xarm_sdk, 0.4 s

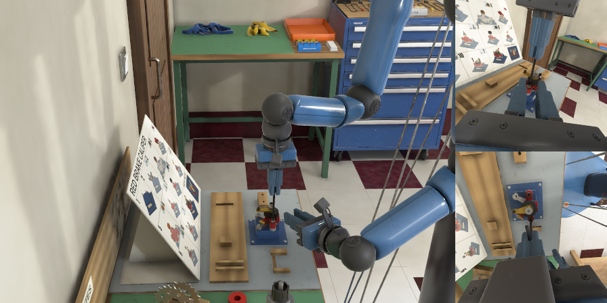R 407 17 162, 0 0 -100, -100 -9 0, 4. L 367 96 128, 48 -86 -17, -87 -49 0, 20. Base. Camera 556 1164 881, -2 -88 -47, -100 3 -1
right.set_servo_cartesian([406.5, 17.3, 162.2, 179.8, 0.1, -85.0])
right.set_gripper_position(39)
left.set_servo_cartesian([366.9, 95.7, 127.8, 179.9, -80.3, -60.6])
left.set_gripper_position(177)
base.move(0.0, 0.0, 0.0)

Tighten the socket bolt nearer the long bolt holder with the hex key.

right.set_servo_cartesian([401.7, 11.1, 166.6, 179.9, 0.1, -60.8])
right.set_gripper_position(0)
base.move(0.0, 0.1, 0.0)
